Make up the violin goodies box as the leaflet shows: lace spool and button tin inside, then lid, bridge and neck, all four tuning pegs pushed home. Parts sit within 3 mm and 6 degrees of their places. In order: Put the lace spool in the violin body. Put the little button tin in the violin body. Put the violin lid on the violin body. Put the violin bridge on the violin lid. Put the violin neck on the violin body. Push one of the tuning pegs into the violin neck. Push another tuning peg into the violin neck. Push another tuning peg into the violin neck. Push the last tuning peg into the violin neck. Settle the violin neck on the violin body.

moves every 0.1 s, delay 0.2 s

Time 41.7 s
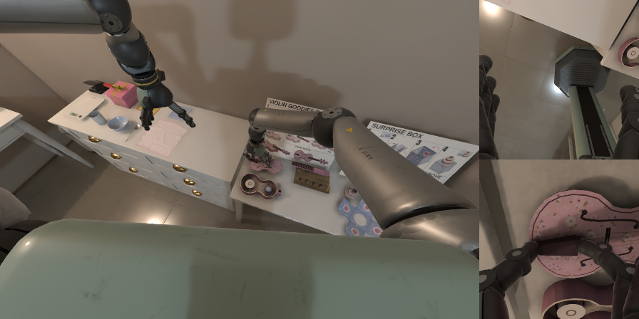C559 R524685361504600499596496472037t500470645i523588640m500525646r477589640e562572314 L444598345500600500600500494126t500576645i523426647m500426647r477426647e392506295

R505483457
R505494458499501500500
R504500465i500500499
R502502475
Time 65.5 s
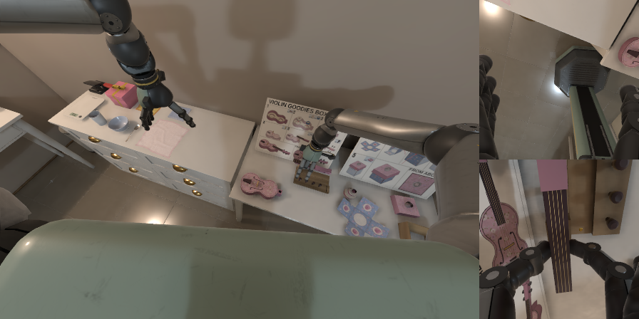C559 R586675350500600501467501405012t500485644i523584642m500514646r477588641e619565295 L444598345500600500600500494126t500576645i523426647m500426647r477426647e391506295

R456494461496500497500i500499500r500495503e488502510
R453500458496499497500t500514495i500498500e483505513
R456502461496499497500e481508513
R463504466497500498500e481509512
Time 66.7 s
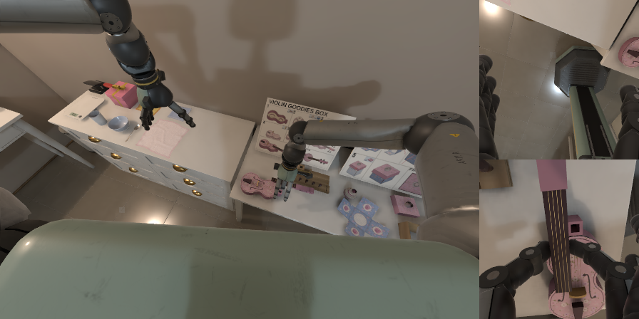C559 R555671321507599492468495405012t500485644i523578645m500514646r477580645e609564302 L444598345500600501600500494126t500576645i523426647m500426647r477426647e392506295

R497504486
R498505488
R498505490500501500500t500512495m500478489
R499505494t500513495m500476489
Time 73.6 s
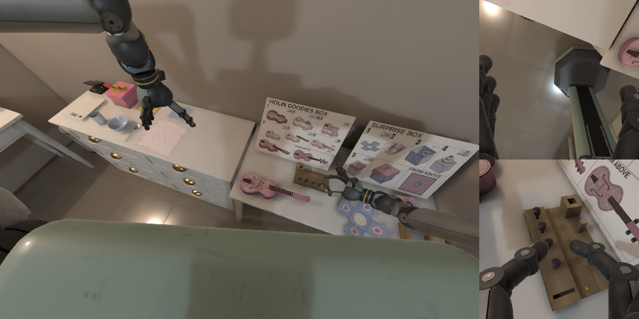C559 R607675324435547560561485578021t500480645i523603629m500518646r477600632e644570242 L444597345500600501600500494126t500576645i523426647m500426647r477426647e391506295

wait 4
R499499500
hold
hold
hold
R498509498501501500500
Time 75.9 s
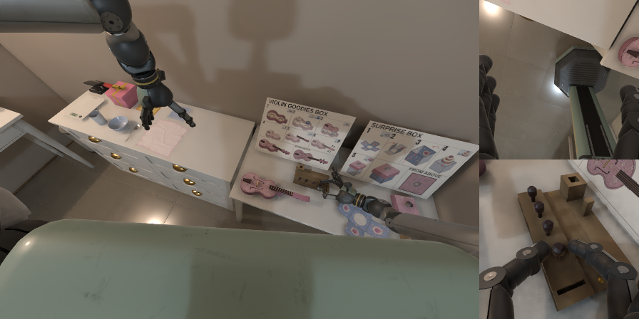C559 R606687324436546562563486576017t500481645i523603629m500517646r477599632e640582245 L444597345500600501600500494126t500576645i523426647m500426647r477426647e391506296

Rt500502500m500499500
Rt500504498i500498502m500493497r500503497
Rt500508497i500494505m500486494r500499500
Rt500511495m500482491r500496503
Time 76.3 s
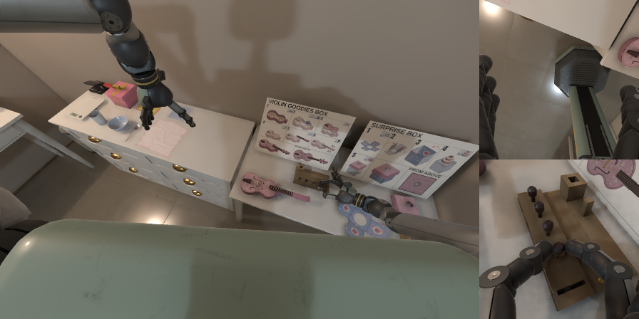C559 R606687324436546562563486576011t500485645i523603629m500514647r477599633e640582245 L444597345500600501600500494126t500576645i523426647m500426647r477426647e391506296

Ri500494505m500483492r500495504
Rt500512495i500494505r500496503
Ri500493505m500484493
Ri500493505r500498501
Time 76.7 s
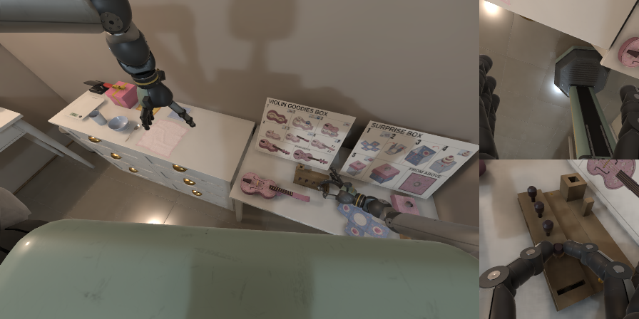C559 R606687324436546562563486576008t500485644i523596634m500511645r477592638e640582245 L444597345500600501600500494126t500576645i523426647m500426647r477426647e391506296

Ri500493504
Ri500493504
R499494499i500493504r500502499
R499486499500500499500i500493504
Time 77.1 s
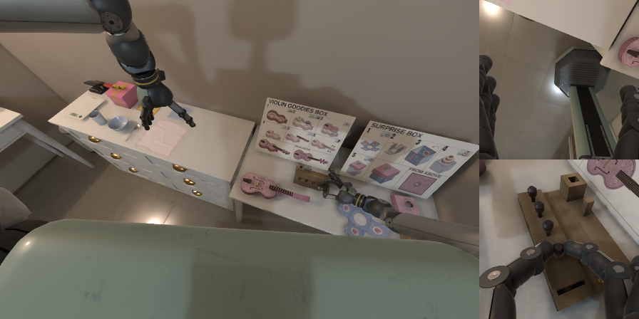C559 R606687324436546562563486576008t500486644i523588640m500511645r477586642e640582245 L444597345500600501600500494126t500576645i523426647m500426647r477426647e391506296

R499483500503496494500
R498486499507490487500
R496489499510484480500
R494491499513479475500
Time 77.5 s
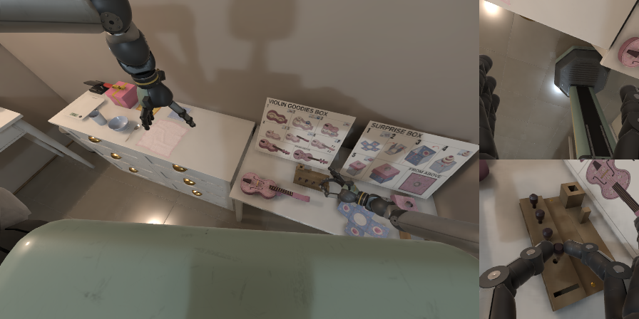C559 R606682324437548560559479578008t500486644i523581644m500511645r477588641e642577244 L444597345500600501600500494126t500576645i523426647m500426647r477426647e391506296

R492491499515475473500
R491492499515472472500
R491493499515469472500
R491493499515467473500e501487511
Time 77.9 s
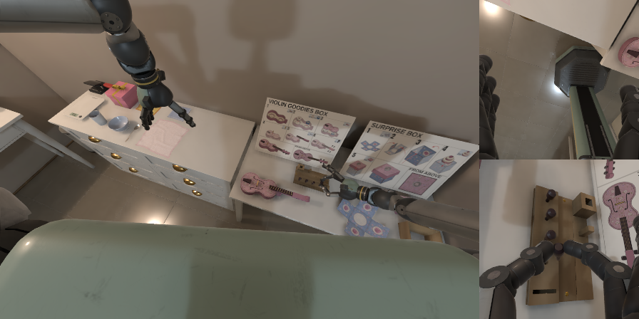C559 R604678324439560551518447583008t500486644i523580645m500511645r477588640e645568245 L444597345500600500600500494126t500576645i523426647m500426647r477426647e391506296

R491494499514466475500
R491494500514464476500
R491496499513463478500
R491496500513462480500
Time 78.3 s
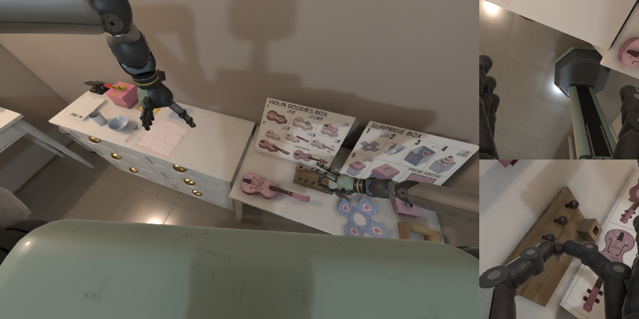C559 R600677323444574537456435562008t500486644i523580645m500511645r477588640e646562247 L444598345500600500600500494126t500576645i523426647m500426647r477426647e391506296

R491496499512461481500
R491495499511461483500
R491496500510460485500e494495524
R491496500509458486500e492494527
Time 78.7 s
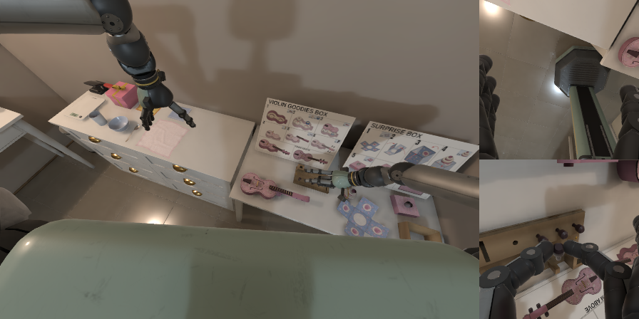C559 R597676323451584522416447512008t500486644i523580645m500511645r477588640e645560253 L444598345500600500600500494126t500576645i523426647m500426647r477426647e391506296

R491496500509458487500e491494528
R491497499507458489500e488494532
R491497499506457491500
R491497500505456493500
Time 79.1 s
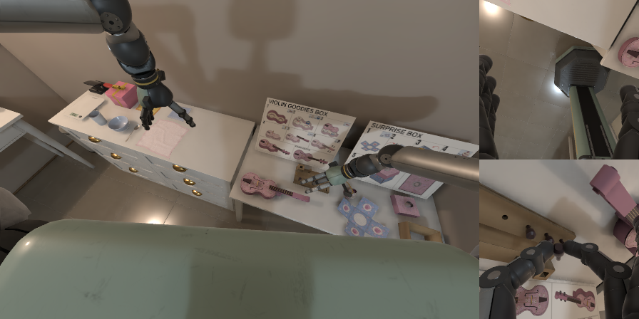C559 R594674322460591506419467452008t500486644i523580645m500511645r477588640e642557263 L444598345500600501600500494126t500576645i523426647m500426647r477426647e391506295

R490498499504456495500
R491497499503456497500
R491497499502456498500e479499532
R490497499501456500500e477501532
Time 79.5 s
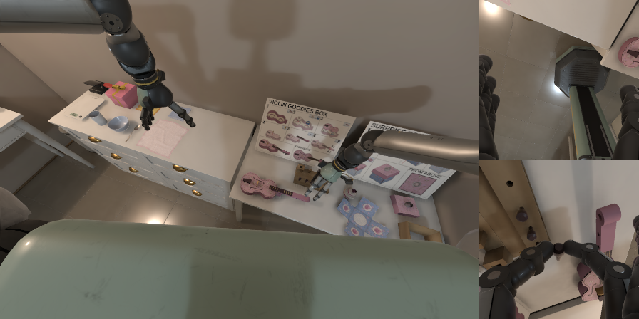C559 R590673322470595490464479409008t500486644i523580645m500511645r477588640e636555276 L444598345500600500600500494126t500576645i523426647m500426647r477426647e391506295

R490498499499455501500e474503531
R490498499498456503500
R489498498497456505500e470503531
R489497499496457506500e469505528
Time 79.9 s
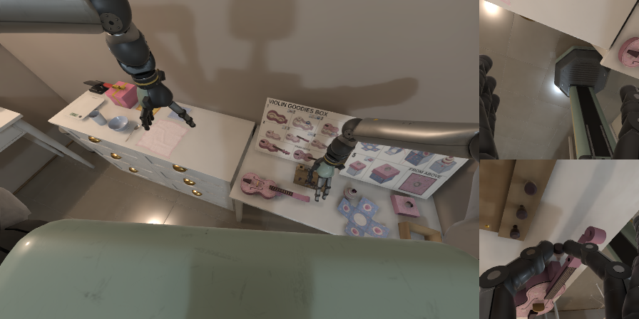C559 R587672322482595474529480407008t500486644i523580645m500511645r477588640e627555288 L444598345500600501600500494126t500576645i523426647m500426647r477426647e391506295

R488498498494457508500e464503529
R489498498493461508500
R490498499494466508500
R492498498494473508500
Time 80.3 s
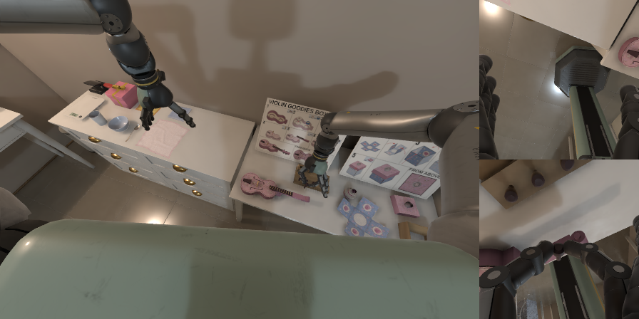C559 R583672321495591459581480445008t500486644i523580645m500511645r477588640e615556300 L444598345500600501600500494126t500576645i523426647m500426647r477426647e391506295

R494498498496481506500
R497499498498492502500
hold
R501500498500500500500
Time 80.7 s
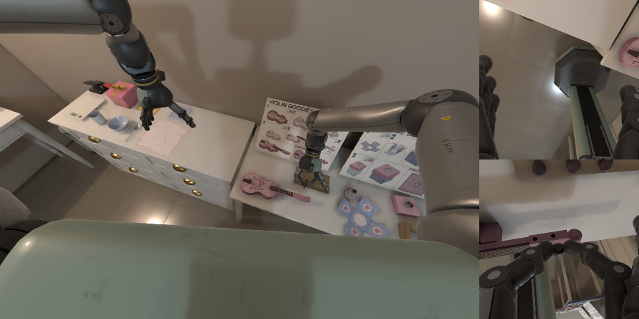C559 R580671321502588452596486478008t500486644i523580645m500511645r477588640e603555307 L444598345500600500600500494126t500576645i523426647m500426647r477426647e392506295

R501499499
R500504498
R500513497501500500500e499515498
R500518496e499520496
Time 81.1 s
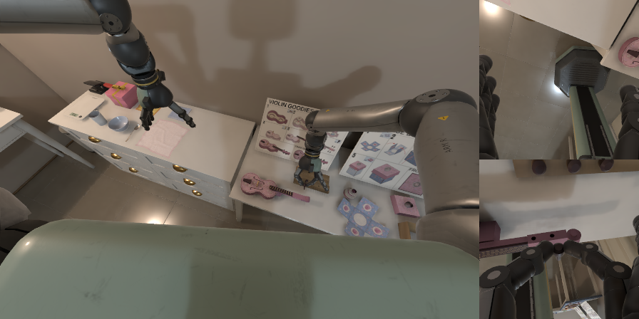C559 R580672321502588452597486479008t500486644i523580645m500511645r477588640e602555308 L444598345500600501600500494126t500576645i523426647m500426647r477426647e391506295

R501518496501501500500t500512495m500485494
R500516497502501500500
R500513498
R500508499
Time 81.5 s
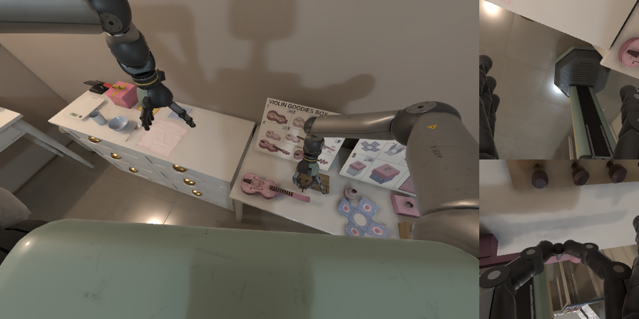C559 R580679319502588453596486478008t500486644i523580645m500512645r477588640e602562307 L444598345500600501600500494126t500576645i523426647m500426647r477426647e391506295

R500503499
R500500499
hold
hold
hold
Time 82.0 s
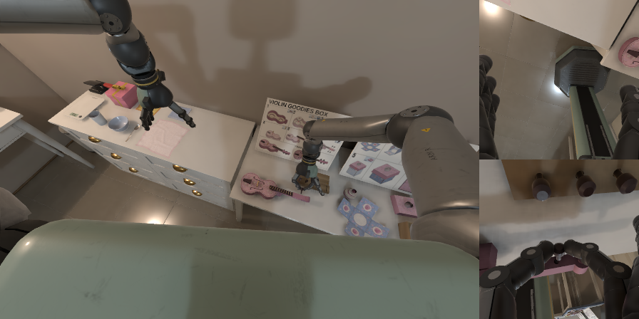C559 R580682319502589454596486478008t500486644i523580645m500512646r477588640e602564307 L444598345500600501600500494126t500576645i523426647m500426647r477426647e391506295

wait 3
R500500496497502501500
R498500493495503501500
R497500493496502501500
R498500495
R499499496
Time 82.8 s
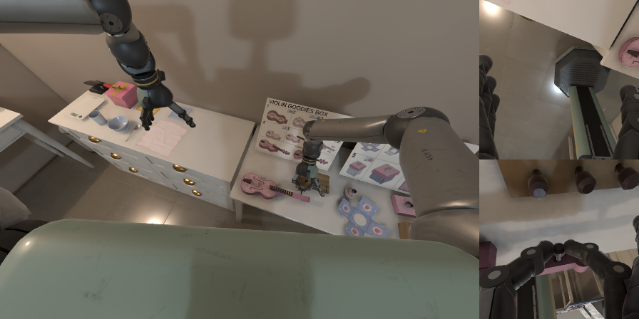C559 R580683318500587450596486476008t500486644i523580645m500512646r477588640e601565307 L444598345500600501600500494126t500576645i523426647m500426647r477426647e391506295

R500498496
R500498496
R500499496
R500499497
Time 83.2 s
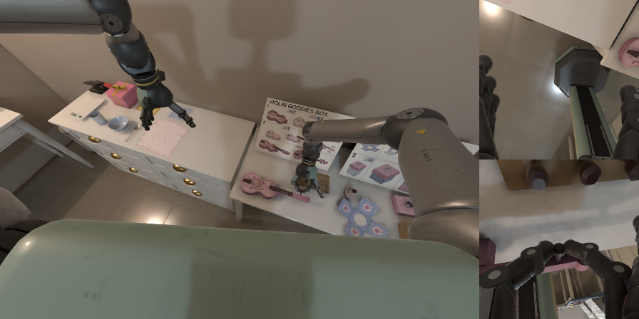C559 R579683317499586449596486475008t500486644i523580645m500512646r477588640e601566307 L444598345500600500600500494126t500576645i523426647m500426647r477426647e392506295

R499499497
R498499497
R498499497
R499500496
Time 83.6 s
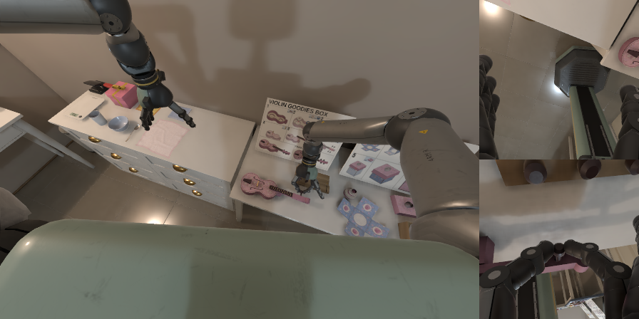C559 R579682316499586449596486475008t500486644i523580645m500512646r477588640e602566306 L444598345500600501600500494126t500576645i523426647m500426647r477426647e391506295

R500500494
R499500493
R498499493
R498499495
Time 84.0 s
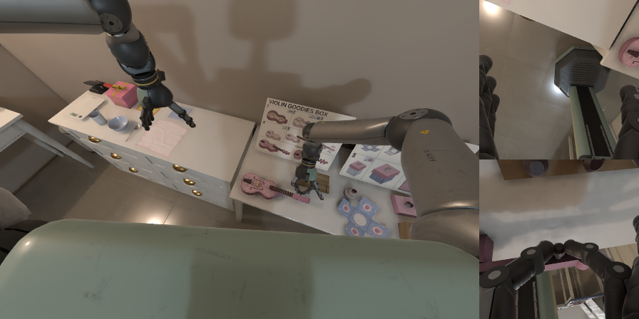C559 R578683315499586449596486475008t500486644i523580645m500512646r477588640e602566306 L444598345500600501600500494126t500576645i523426647m500426647r477426647e392506295

hold
hold
Rt500506498m500492497
Rt500499500m500499500
Rm500501500
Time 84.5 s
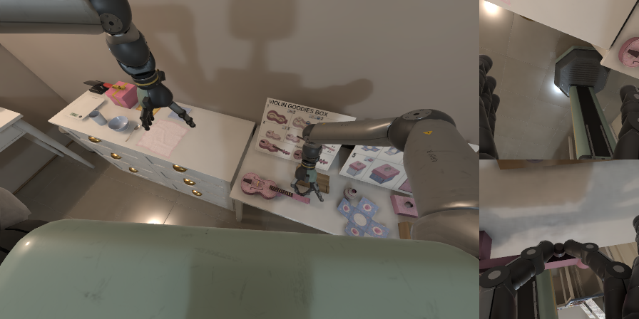C559 R577683313499586449596486475008t500486644i523580645m500512646r477588640e603565305 L444598345500600501600500494126t500576645i523426647m500426647r477426647e391506295

hold
Rt500499500m500501500
hold
Rt500497500m500502500
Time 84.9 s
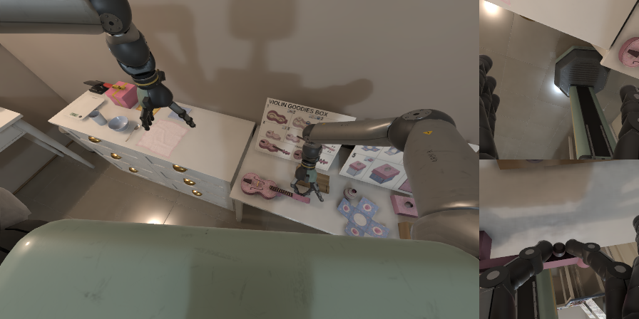C559 R577683313499586449596486475012t500484644i523580645m500514646r477588640e603565305 L444598345500600501600500494126t500576645i523426647m500426647r477426647e391506295

hold
Ri500503499m500502500r500502499
Ri500512493m500502500r500507495
R501498499t500499500i500516490m500502500r500509493
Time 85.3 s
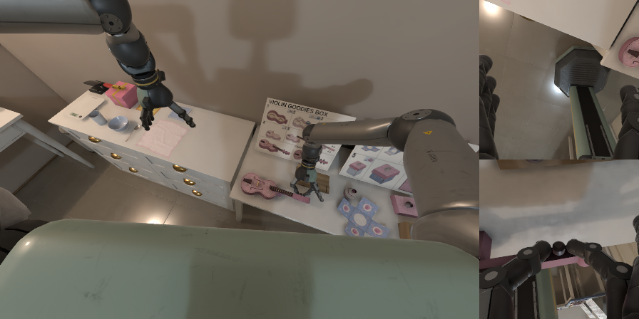C559 R577683313499586449596486475016t500482644i523580645m500516646r477588640e603565305 L444598345500600501600500494126t500576645i523426647m500426647r477426647e391506295

R501497501t500499500i500514490r500509493
R501497502r500507494
Rt500499500i500504497m500501500r500507494
Rr500504497
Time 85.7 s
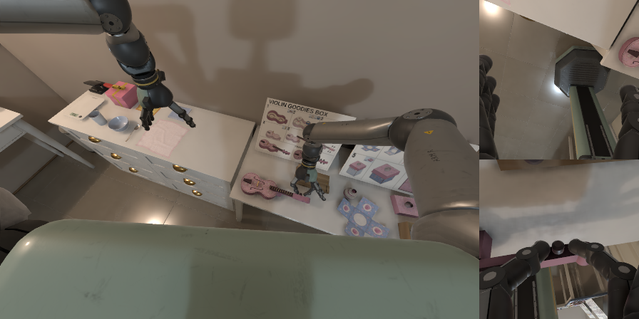C559 R578682313499586449596486475019t500481645i523596635m500518646r477596635e603565306 L444598345500600501600500494126t500576645i523426647m500426647r477426647e391506295

Rr500504496
Ri500504497r500504497
R500494499t500499500i500504496m500501500
R500486499i500504496
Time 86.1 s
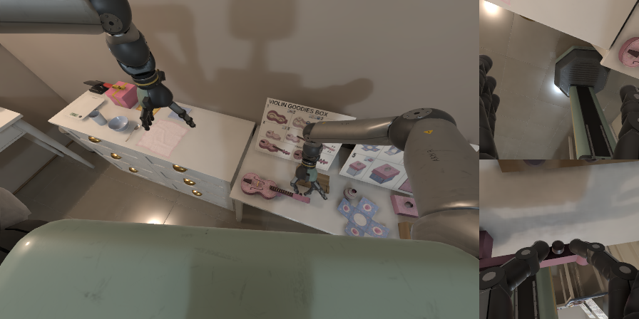C559 R578682313499586449596486475020t500480645i523598633m500518646r477600631e603565306 L444598345500600501600500494126t500576645i523426647m500426647r477426647e391506295

R501482499501505499500
R502485499503512496500
R503490500504521494500
R505492501504529492500
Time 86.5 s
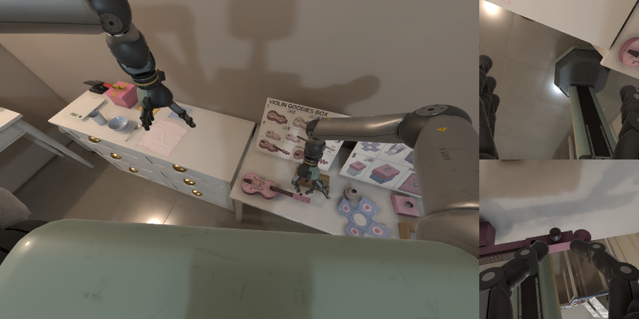C559 R578676313498587450594485470022t500480645i523602630m500519646r477602629e606562305 L444598345500600500600500494126t500576645i523426647m500426647r477426647e392506295

R507494502504535491500
R507495502504540491500
R508497502503542492500
R508497503502543493500
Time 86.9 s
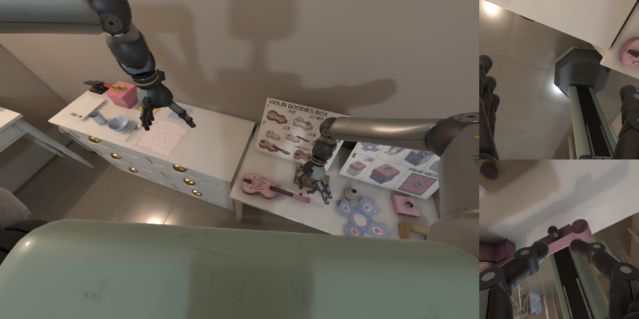C559 R580674315488590459569478431022t500480645i523602629m500519646r477602629e617560297 L444598345500600500600500494126t500576645i523426647m500426647r477426647e391506295

R508498503501543494500e523501473
R508499502499544496500e521501474
R507499502498544498500
R506499502497543499500
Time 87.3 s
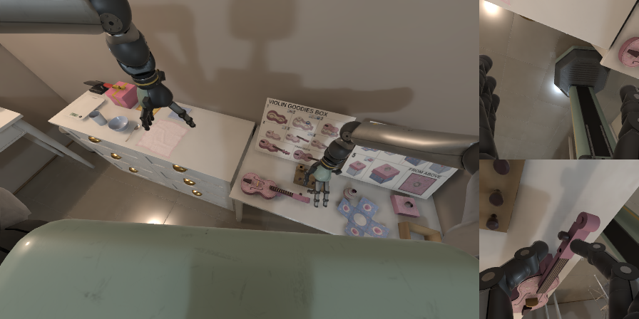C559 R583673317477593472519476405022t500480645i523602629m500519646r477602629e629561285 L444598345500600501600500494126t500576645i523426647m500426647r477426647e391506295

R506499502495543501500
R506500502494543503500
R507500502493543504500
R507500502492542506500
